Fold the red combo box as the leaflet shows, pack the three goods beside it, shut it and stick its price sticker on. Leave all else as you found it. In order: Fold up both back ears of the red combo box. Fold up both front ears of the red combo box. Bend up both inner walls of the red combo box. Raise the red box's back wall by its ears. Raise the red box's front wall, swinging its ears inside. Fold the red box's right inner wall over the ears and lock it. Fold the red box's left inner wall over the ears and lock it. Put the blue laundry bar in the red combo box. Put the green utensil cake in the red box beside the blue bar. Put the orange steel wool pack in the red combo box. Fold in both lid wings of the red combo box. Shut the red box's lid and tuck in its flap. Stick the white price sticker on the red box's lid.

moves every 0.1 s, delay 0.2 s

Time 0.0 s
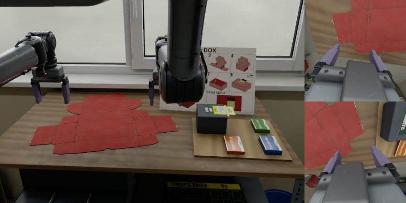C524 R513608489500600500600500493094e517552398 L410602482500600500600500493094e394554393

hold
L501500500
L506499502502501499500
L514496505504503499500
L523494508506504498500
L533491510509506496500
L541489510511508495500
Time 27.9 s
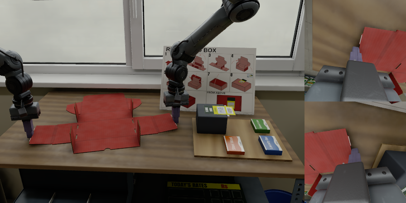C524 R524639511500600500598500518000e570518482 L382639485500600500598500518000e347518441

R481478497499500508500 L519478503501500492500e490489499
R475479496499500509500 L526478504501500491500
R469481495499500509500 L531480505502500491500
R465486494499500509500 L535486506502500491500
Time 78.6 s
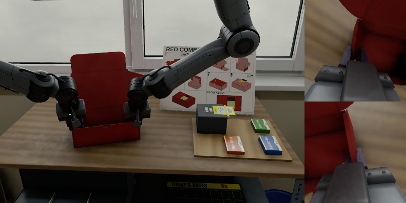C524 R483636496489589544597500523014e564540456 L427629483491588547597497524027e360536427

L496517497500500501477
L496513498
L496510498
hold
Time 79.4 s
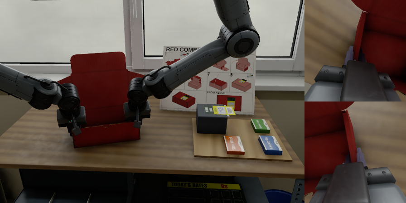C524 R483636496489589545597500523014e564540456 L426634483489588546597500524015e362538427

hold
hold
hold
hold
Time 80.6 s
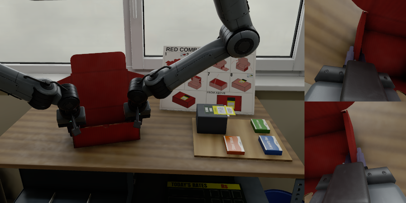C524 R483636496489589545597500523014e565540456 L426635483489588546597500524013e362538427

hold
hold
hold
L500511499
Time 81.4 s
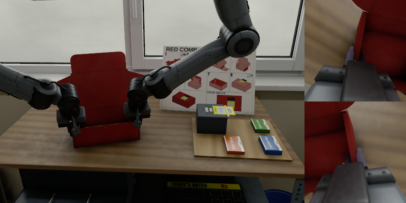C524 R483636496489589545597500523014e565540456 L426635483489588546597500524013e362538427

hold
L500515499502501501500
L500514499
hold
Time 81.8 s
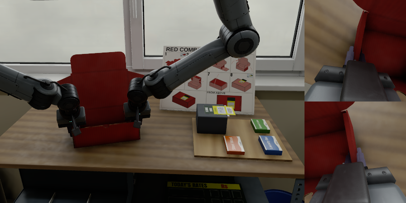C524 R483636496489589545597500523014e565540456 L426635483489588546597500524018e363538426

hold
L499514500
L498515500
L498515500
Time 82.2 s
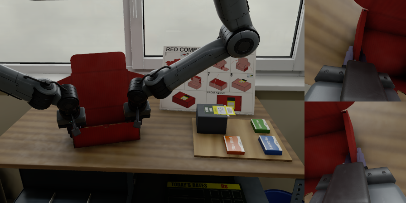C524 R483636496489589545597500523014e565540456 L426636482490589545597499523017e362539426

L498515500
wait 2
L498510500
L498505500504499502483
L498505500
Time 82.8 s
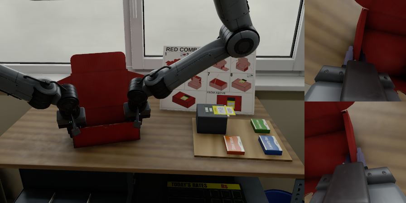C524 R483636496489589545597500523014e565540456 L426636482491589544597499523017e362539426

hold
hold
hold
hold
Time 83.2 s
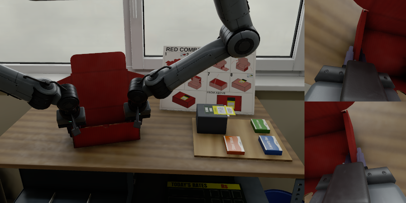C524 R483636496489589545597500523014e565540456 L426635482490589545597499524014e362539426

hold
hold
hold
hold
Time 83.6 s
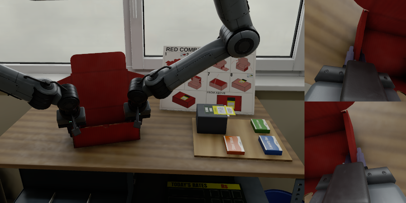C524 R483636496489589545597500523014e565540456 L426635482489589545597500524013e362539426

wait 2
L500509500
L500512500
L500513500
L500514499502501500510
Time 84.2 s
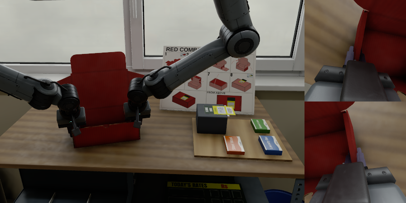C524 R483636496489589545597500523014e565540456 L426635483489588545597500524013e363539426

L500515499502501500504
hold
L500515500
L499515500
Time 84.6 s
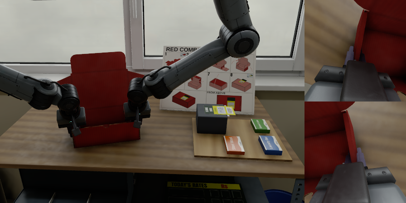C524 R483636496489589545597500523014e565540456 L426636483489589545597500524017e363539426

L498515500504500502500
hold
hold
hold
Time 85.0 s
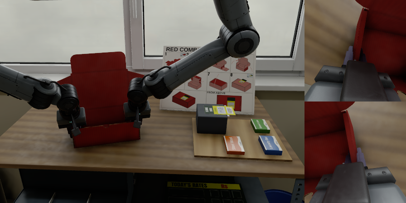C524 R483636496489589545597500523014e565540456 L426636482491589544597499523017e363539425

hold
R500509499503500501510 L498504500504499502505e504500510
R500507499503500501509 L498493499
R501498498 L499478495502500502500
R501485497502500501500 L502464491498500500500
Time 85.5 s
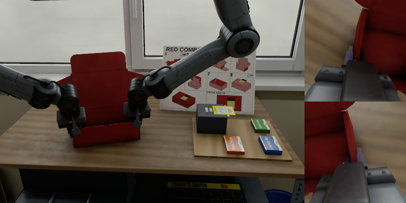C524 R483636496489589545597500523014e564540456 L426636482490589544597499523017e362538426

R502469493499500500500 L503459488495500499500
R505460489495500499540 L502460487493502499513
R510459483493501499540 L497468492492509501500
R518464481493502498540 L491479498492517503500
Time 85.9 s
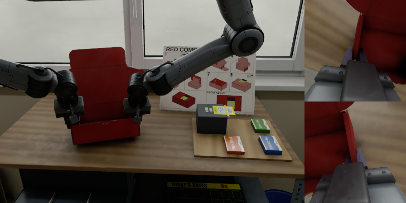C524 R483628494489589544597500524014e569538456 L427622478491591541597500523022e357536422

R535478483496503499540e532481482 L486488502493522503500e507507468
R552492484499504499540e540469489 L484492504493524503500
R560498485499505499530e541463490 L485493506493524504500
R559500483499505500500 L485494504493523504500
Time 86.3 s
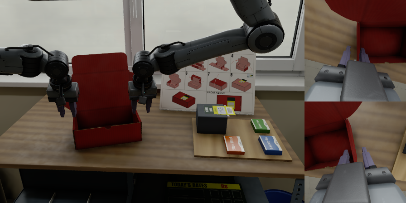C524 R492613486491593536598501521049e581533448 L424611476497595532600504500030e357538406

R558500484500505500500 L484494504493523504500
R558500484500505500500 L484495504493524504500e507503523
R558499485499505500500 L485494505493524503500e488490540
R557499485499505500500 L484493506493524504500e471475551
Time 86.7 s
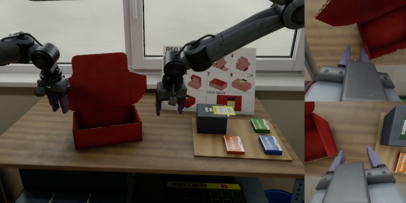C524 R519612480495593536599500514078e598515443 L417608478502598522593507463030e365543404

R557500484500505500500 L483493505492524504500e466465554
R557500483500504500500 L482493505492524503500e471463547
R558500484499504500500 L482492509494524502500e478467537
R558499484499505500500 L484490514496524500500e483470528
